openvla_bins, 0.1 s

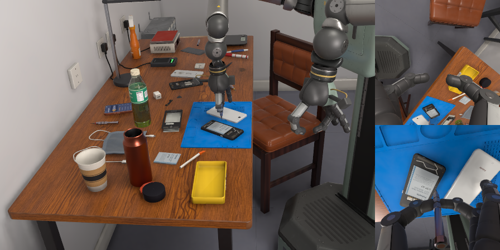R 127 -59 1501, 13 86 49, 20 -50 84, 5, tips 0 -13 129, 23 81 144, 0 10 131, -23 81 144. L 309 21 1030, -9 90 42, -92 9 -38, 26, tips 0 23 129, 23 -102 129, 0 -21 131, -23 -102 129. Base. Camera 770, -8 -87 -49

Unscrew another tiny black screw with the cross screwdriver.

128 128 127 132 167 150 0 128 128 128 128 128 128 128 128 128 128 128 128 128 128 128 128 128 128 54 128 128 128 128 128 128 128 128 128 128 128 128 128 128 128
